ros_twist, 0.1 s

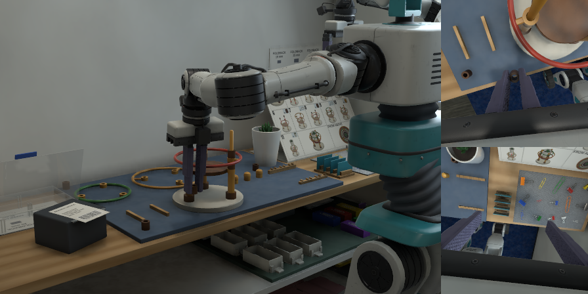R 435 -220 304, 0 0 -100, 0 -100 0, 128. L 325 435 96, 9 -1 -100, -14 -99 0, 18. Base. Camera -804 1261 552, 75 -61 -25, -63 -78 0

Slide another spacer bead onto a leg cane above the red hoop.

right_twist: {linear: {x: 0.000, y: 0.000, z: 0.000}, angular: {x: 0.00, y: 0.00, z: 0.00}}
right_gripper: {position: 0.128}
left_twist: {linear: {x: 0.049, y: -0.026, z: 0.223}, angular: {x: -0.01, y: 0.04, z: 0.23}}
left_gripper: {position: 0.000}
cmd_vel: {linear: {x: 0.000, y: 0.000}, angular: {z: 0.00}}
